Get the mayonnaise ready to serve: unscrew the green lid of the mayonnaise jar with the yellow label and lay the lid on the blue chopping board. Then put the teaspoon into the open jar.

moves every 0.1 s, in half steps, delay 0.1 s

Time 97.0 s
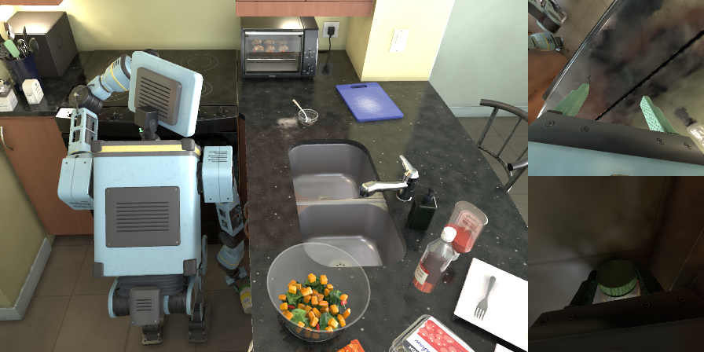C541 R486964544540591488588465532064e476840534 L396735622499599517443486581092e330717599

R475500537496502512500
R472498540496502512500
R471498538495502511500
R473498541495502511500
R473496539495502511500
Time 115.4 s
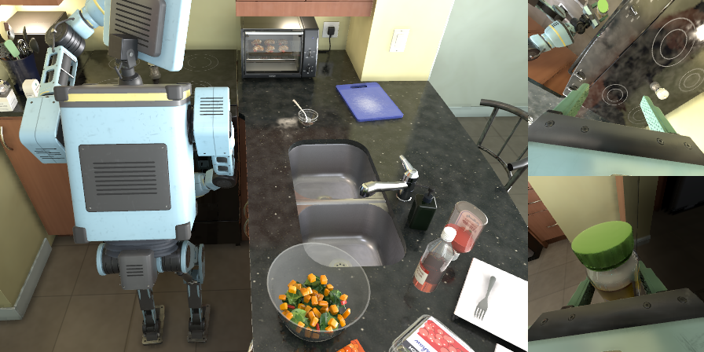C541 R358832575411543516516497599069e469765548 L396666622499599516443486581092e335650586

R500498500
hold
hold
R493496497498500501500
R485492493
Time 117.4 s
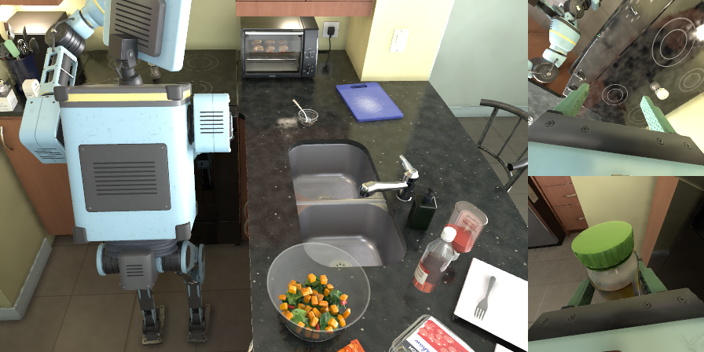C541 R344799559412548496490490599069e462741581 L396666622499599516443486581092e335650586

hold
hold
R506492498498502501500
R513482498500502503500
R521464502501498504500
R529446509502494503500
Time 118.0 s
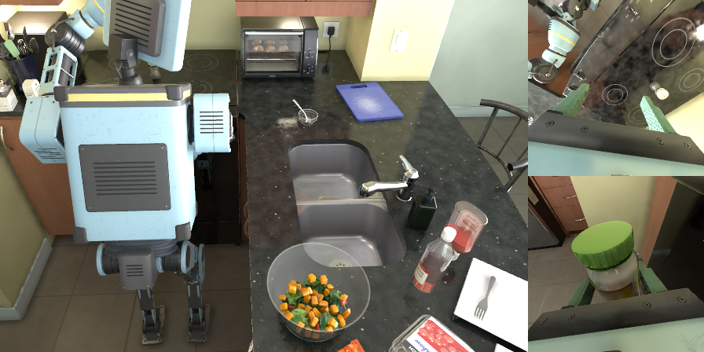C541 R346797559412547497491490599069e464741581 L396666622499599517443486581092e335650586

R535428514507490503500
R541416520510488500500
R543410523513488501500
R545408525513490501500
R542406524510494507500
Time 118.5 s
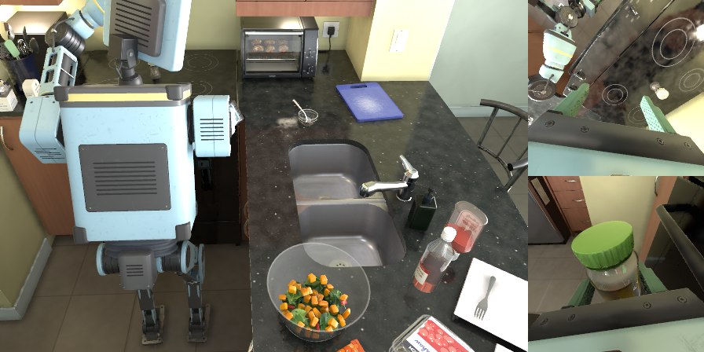C541 R356778563412547493483483597069e472724593 L396666622499599517443486581092e335650586

R537404525506500513500
R536402526503506518500
R534400527499510523500
R537402528495512528500
R538404529491514529500
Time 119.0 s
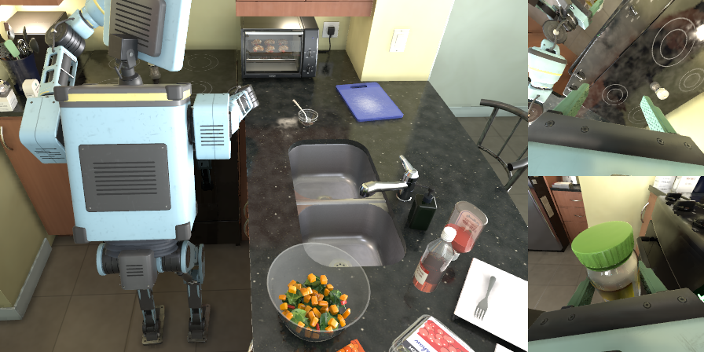C541 R366753571407536496487476596069e489710595 L396666622499599517443486581092e335650586

R543406533489516530500
R546408534489516530500e579532449
R551412537491516529500e574532445
R555416542490516527500
R559426549492516523500
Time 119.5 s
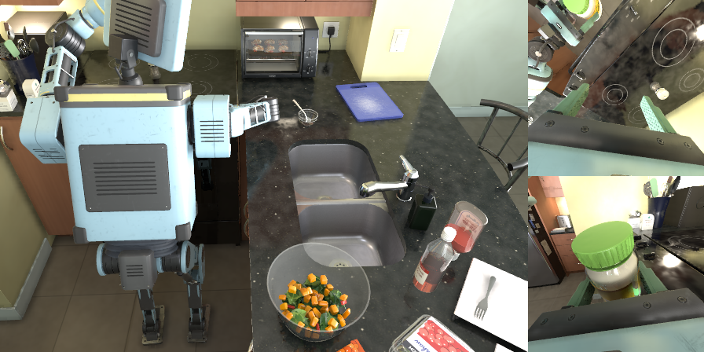C541 R379728580401511508506484599069e510716584 L396666622499599516443486581092e335651586

R564436555493516522500
R566442559496516518500
R568448562496518515500
R571452565496522512500
R575460564495524511500
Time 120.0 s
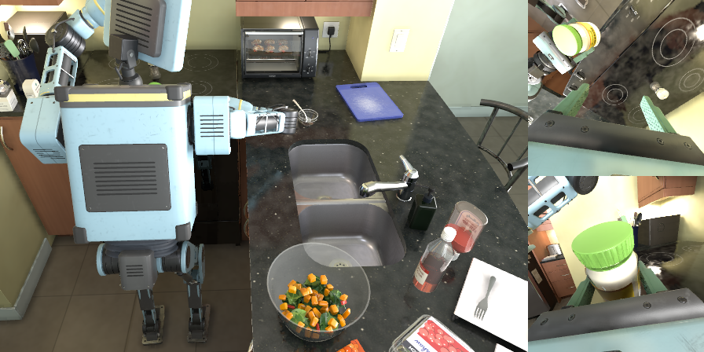C541 R396711595403495523524493597069e526717569 L396666622499599517443486581092e335651586

R580466564497526510500
R583472561496530508500
R587478556496530508500
R588482548496528508500
R583488537496524508500
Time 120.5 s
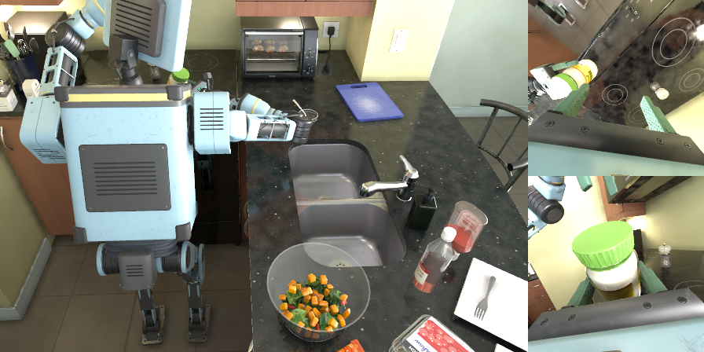C541 R419703612412489547547499588069e537716554 L396666622499599516443486581092e335651586

R576492527496520508500
R566494517496516505500
R557496508498512504500
R549496500499506506500
R543496494499502506500
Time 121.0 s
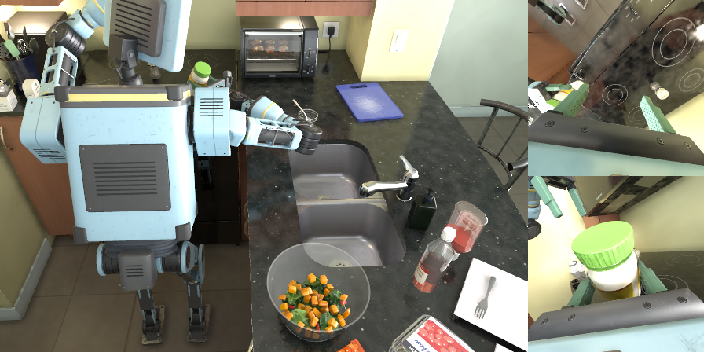C541 R439702618422487562561505579069e543715539 L396666622499599516443486581092e335651586

R537498486500498503500
R532498480501496502500
R527498473499492498500
R521498468498486494500
R512498465498480487500e518446477
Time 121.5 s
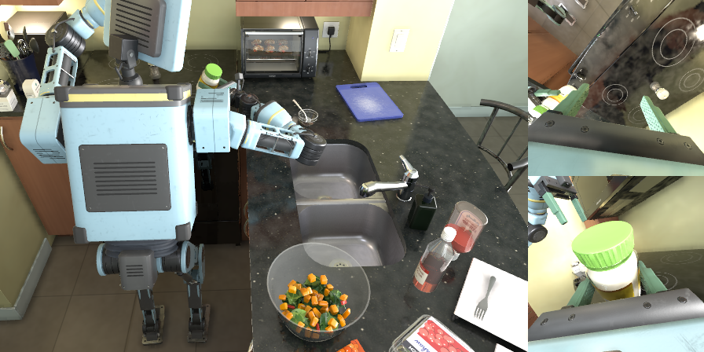C541 R449702614421487560560507580069e545715526 L396666622499599516443486581092e335651586

R503500466499476481500
R494500470497474478500
R487502475495474476500 L502500499
R481504479494476475500 L509504496500502500500e503494498
R475508486491478474500 L519510492498504501500e507490495
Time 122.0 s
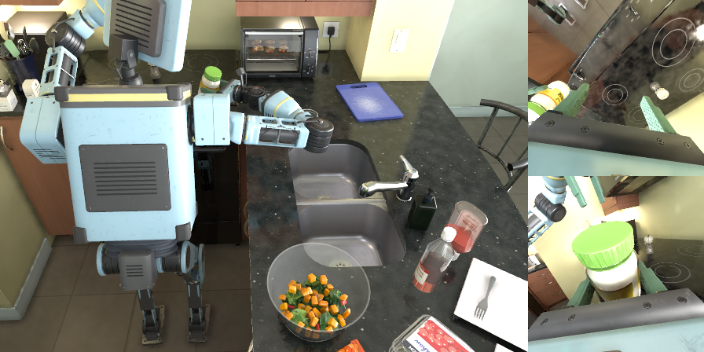C541 R449702606409504541541501591069e550698525 L396666622499599516443486581092e335651586

R467510492491478474500 L536518482496506501500e515486494
R459514495491480474500 L555528473493510500500e527486493
R446520499492484479500 L572538466490514500500e543496499
R438524502496486483500 L583544461487514499500
R443528506497488490500 L589546456486516500500
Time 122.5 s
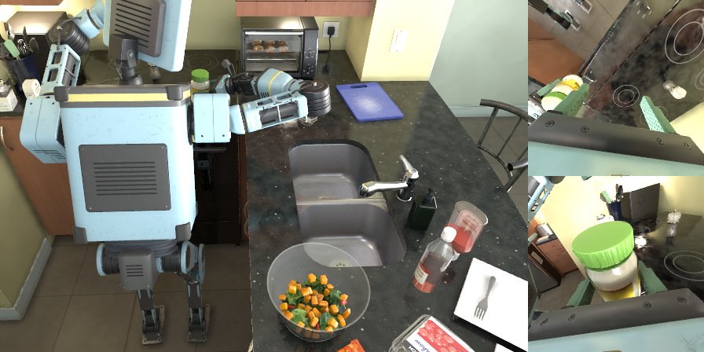C541 R439706603407528522523501597069e546672541 L408672616500599511449490585092e342648585

R457528509498492494500 L588550457488516501500
R474522509500496497500 L574556462490512500500
R486516508502498499500 L555560473493508500500
R493508505 L533562484497506500500
L514560492499502498500
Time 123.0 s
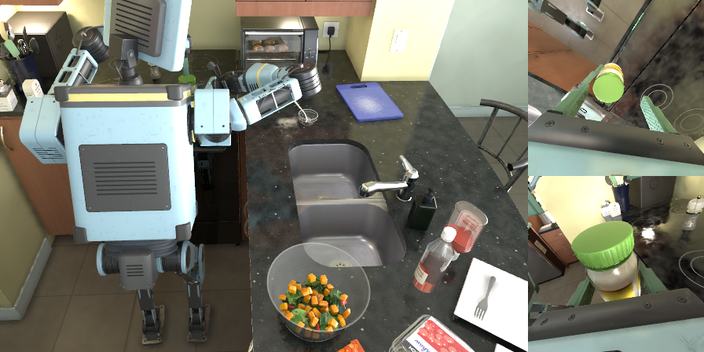C541 R428713605407534514516501599069e539667556 L428687606499600501460499591092e357655587

L505546497
L503528498
L502512499
L500504500
hold
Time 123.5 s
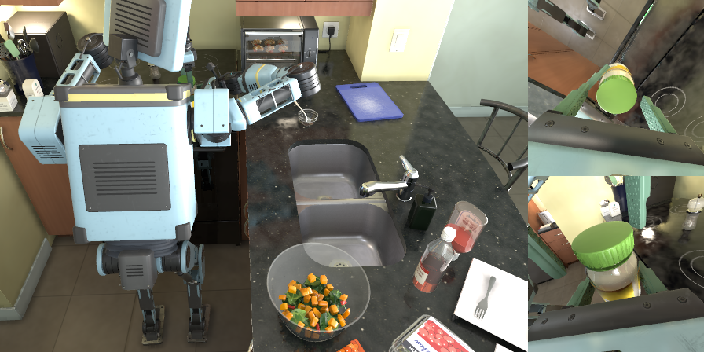C541 R428713605407534515516500599069e538667556 L430697605500600501460500592092e357661589

hold
L500502500500500500460
L500506500500500500460
L500504500500500500460
L500502500500500500460
R500498500 L500500500500500500460
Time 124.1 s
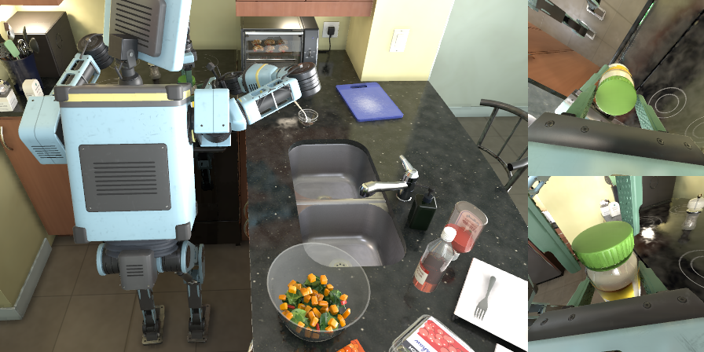C541 R428713606407534515516500599069e538667556 L430698605500600500460500592063e357661589

L500500500500500500490
L499500498500492500490
L499500498500480500490
L500500500500464500500
L500500503500444500500e502486496
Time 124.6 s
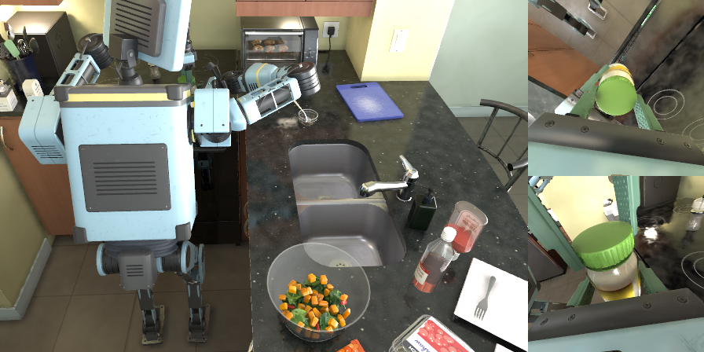C541 R428713605407534511512500599069e538667557 L430698605500600501455500589062e357661589

L500500503500424500500
L500498500500410500500
L500498500500398503500
L500500497500390503500
L500500497500388503500e500478490
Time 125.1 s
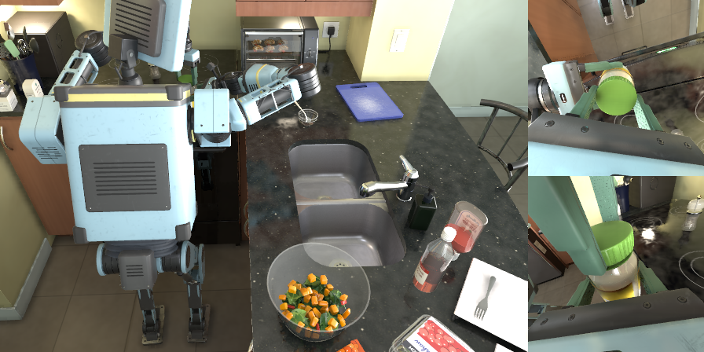C541 R428713605407533515516500599069e539668556 L430698605500600500406500534062e357658588

L499500498500388503500
L499500498500388503500
L499500498500388503500
L500500497497386502500e506476488
L500500497497386502500
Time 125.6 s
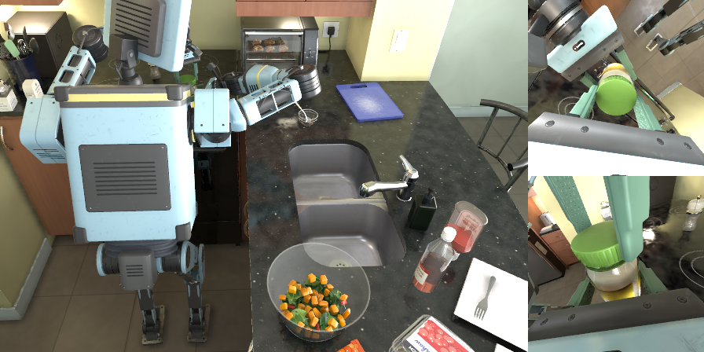C541 R428713605407533515516501599069e539669556 L430698605500600500423500436062e356653586

L500498497498388504500
L500500497497388502500
L502500499497388502500
L502500499497388502500e507476483
L500500497497386502500
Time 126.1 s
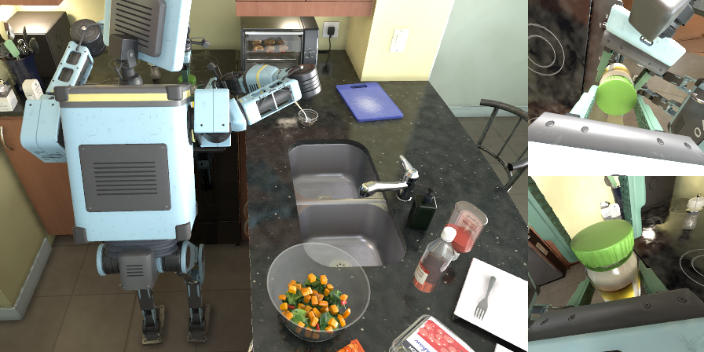C541 R428713606407533514516503599069e539668556 L430698605500600500517500401062e357647583

R497498500505500497500 L500498497498386501500
L502498499497388500500
L502500499496388501500e512474479
L503500498496386501500
L503498498497388500500
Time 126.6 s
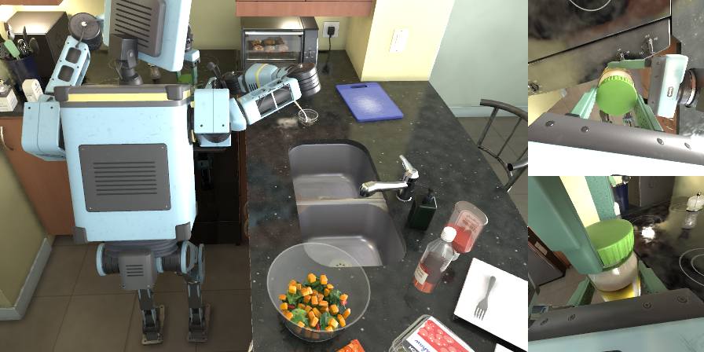C541 R428713606407534515516503599069e538667556 L430697605500600501594501466062e359639577

L502500499496392498500
L502498499498396497500
R499498498 L503498500499402498500e502500499
L503496500499408498500e491520519
L501498502499420498500e484528526
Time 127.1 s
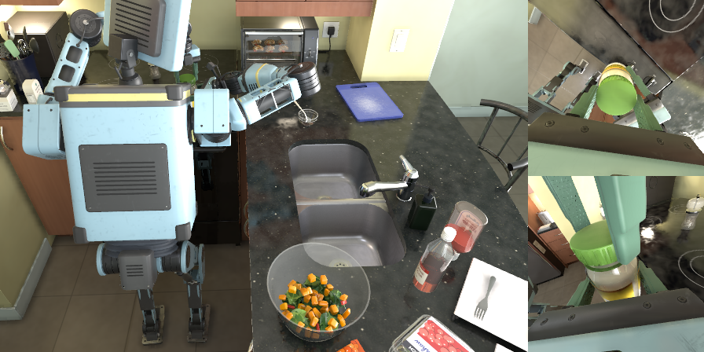C541 R428713606407534515516501599069e538667556 L430697605500600500582500558062e361634573

L498496501499434498500e489526525
L500498500500450500500
L500498500500462500500
L502498499500478500500
L500500500
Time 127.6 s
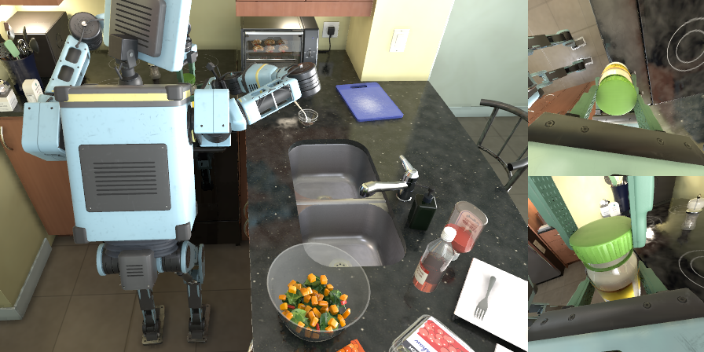C541 R428713605407534515516500599069e538667556 L430697605500600500543500590062e359638577

hold
hold
L499500498500500500528
hold
L500498500
hold
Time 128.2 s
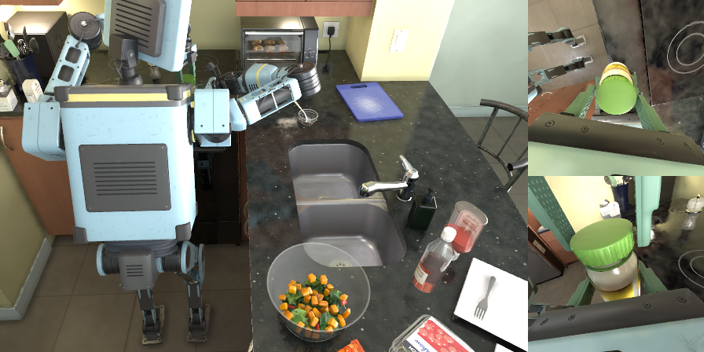C541 R428713606407534515516500599069e538667556 L430697605500600500542500591079e359638576

hold
L500494500
L499486498
R506498501500496500500 L499470498e497502502
R514496502500494500500 L497454500e496506505
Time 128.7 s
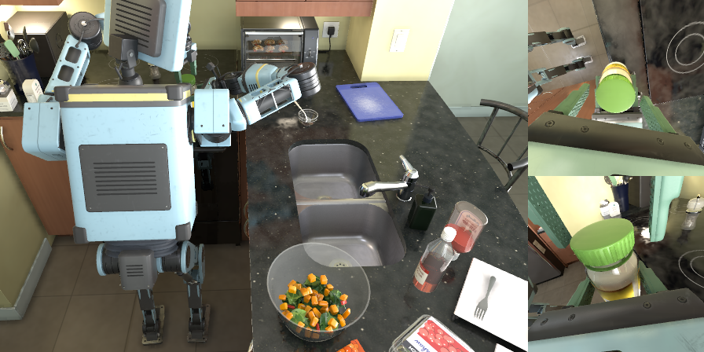C541 R428713606407534515516500599069e538667556 L430695605500600500542500591090e359638576

R530496508501488502500 L479446495e482492498
R544496510501480502500 L459442487e461476491
R563496512500474500500 L440444481
R579494510500470500500 L431454478
R593496503500474500500 L436464482e437486494
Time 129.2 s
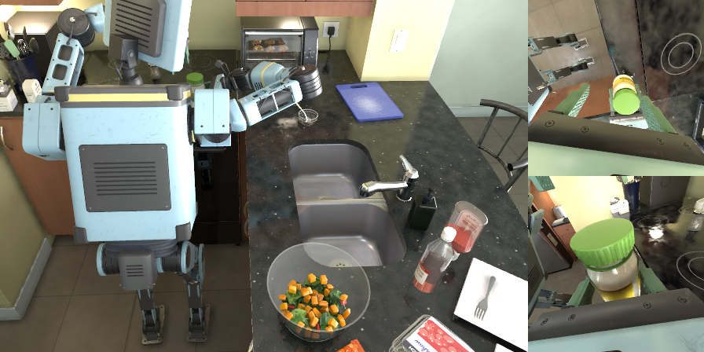C541 R438713607406534501501500600069e540669554 L422681603501600501542499591090e351634575

R600498493500482500500 L448472485e448500503
R602498481500494500500 L465480488e463504504
R601500473500502500500 L477488492
R598500465500510500500 L489494495
R594500460501514502500
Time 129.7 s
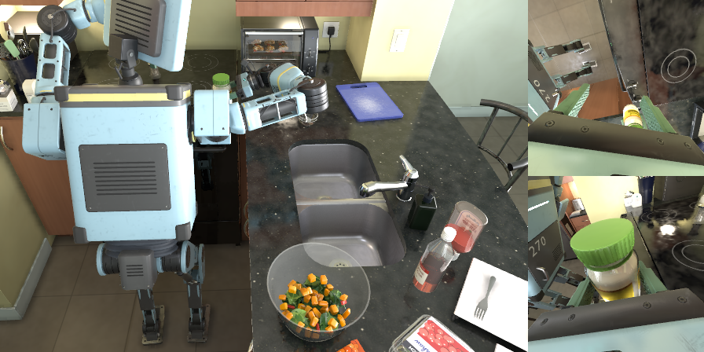C541 R464712605407535490489500599069e546676542 L410675599501600500542499591090e338632574

R592502457500514503500
R591504460498514501500 L500500500
R588510462500516500500e488588425
R581516465500514500500e484570433
R557532474498510501500e486546453
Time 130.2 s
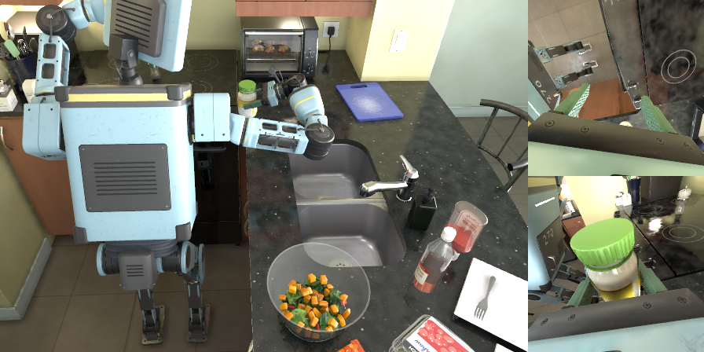C541 R489714594406535503503499600069e549705517 L410674599501600500542500591090e338632574

R530546486e491524474
R509550496500502500500
R503544500
R500532500
R500520500
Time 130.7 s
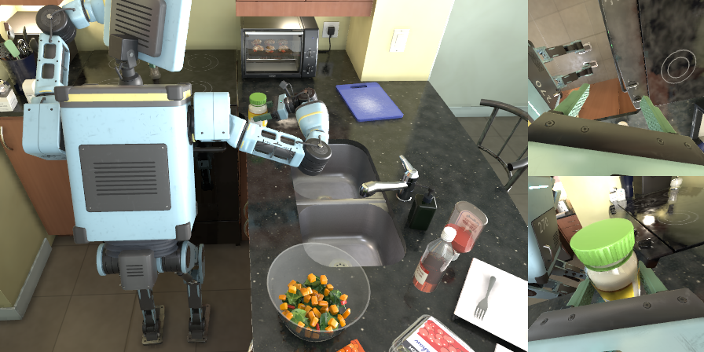C541 R498725590407535508509500600069e546712510 L410674599500600500542500591090e338632574

R500510500
hold
hold
R499500498500500500525
hold
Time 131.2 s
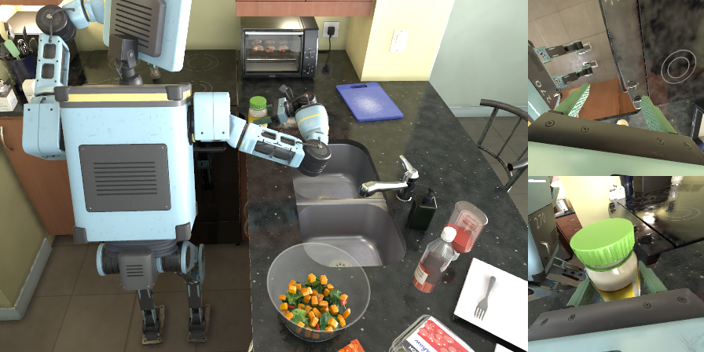C541 R498728590407535508509500600069e546713509 L410674599500600500542499591090e338632574

hold
hold
R501500502
R501494502499502498500
R500484500499506496500
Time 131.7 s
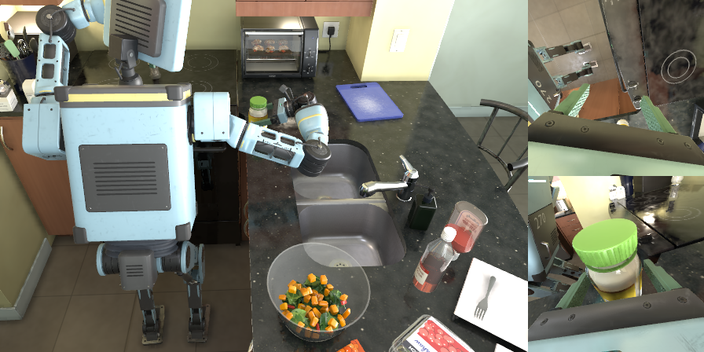C541 R498728590407535508509500600094e546713509 L410674599500600500542500591090e338632574

R500472500499512491500
R501462502498518487500
R501452502496522483500
R501448502496522483500
R503452500497520485500
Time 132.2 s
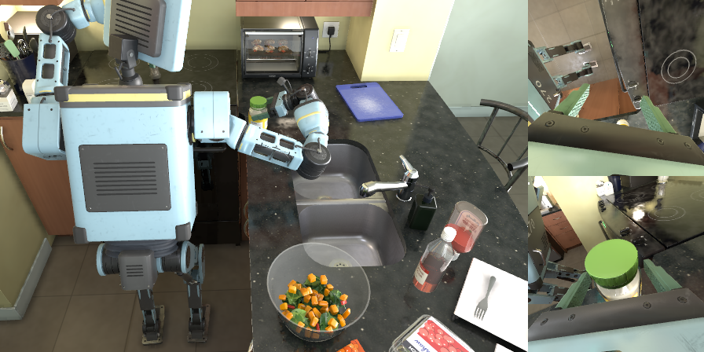C541 R498720591412544519521500598094e546713506 L410674599500600500542500591090e338632574

R503462500496516488500
R503476500499510491500
R500486500499506496500
hold
hold
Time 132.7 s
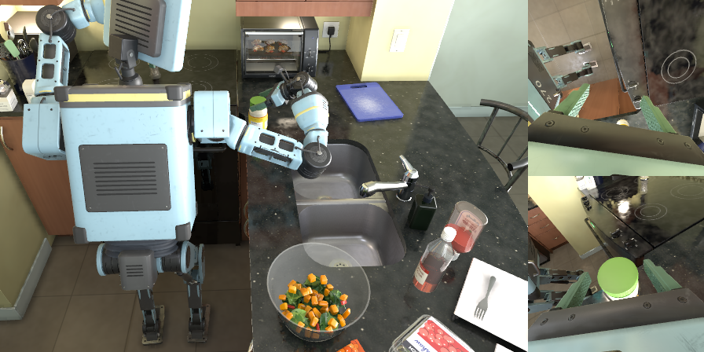C541 R499711591420553529534500594094e546712505 L410674599500600500542500591090e338632574

hold
R504496502500500500465e503490500
R505494504
hold
hold
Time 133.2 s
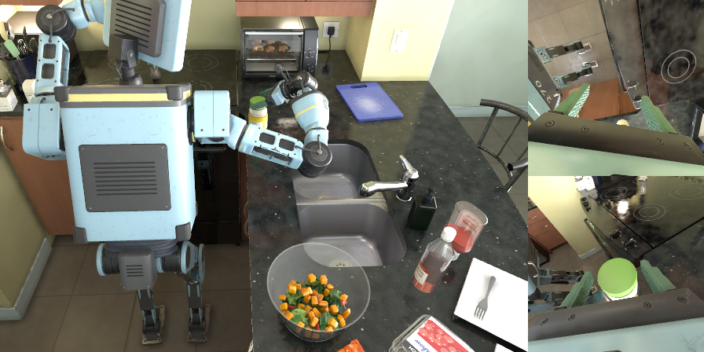C541 R499710591420553529534500594077e546710505 L410674599500600500542499591090e338632574

hold
R500498500
R500490500500500500495
R503478500
R511462505500504500500
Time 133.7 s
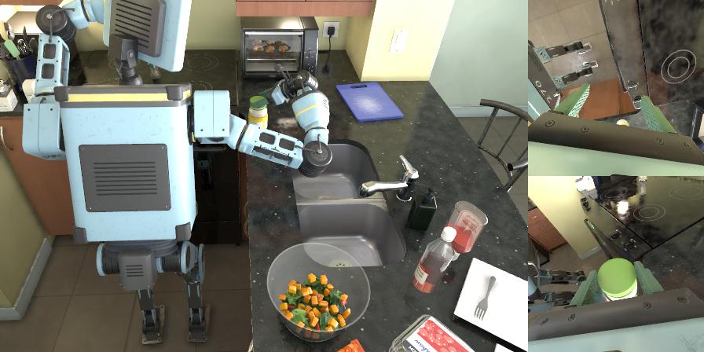C541 R499710591420553529534500594063e546710505 L410674599500600500542500591090e338632574

R521454512500510500500
R542470524500522500500
R563494536501532502500
R573508541501536502500
R575512543500538500500
